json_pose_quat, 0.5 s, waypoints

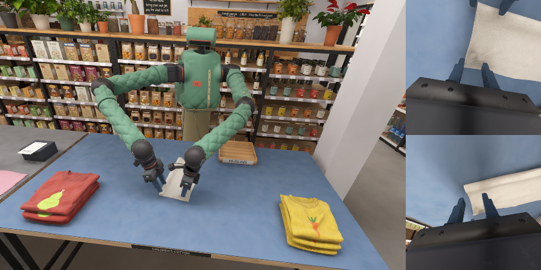R 908 -324 51, 9 33 -94, -93 36 4, 40. L 950 -217 50, -11 -18 -98, -93 36 4, 40. Base. Camera 1597 -281 711, -85 18 -49, 18 98 5
{"right": {"position": [0.908, -0.324, 0.051], "rotation": [0.132, -0.555, 0.813, 0.114], "gripper": 0.040}, "left": {"position": [0.950, -0.217, 0.050], "rotation": [0.097, 0.563, -0.819, 0.044], "gripper": 0.040}, "base": [0.000, 0.000, 0.000]}

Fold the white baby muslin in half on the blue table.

{"right": {"position": [0.905, -0.325, 0.014], "rotation": [0.136, -0.554, 0.812, 0.123]}, "left": {"position": [0.951, -0.225, 0.012], "rotation": [0.107, 0.564, -0.818, 0.042]}}
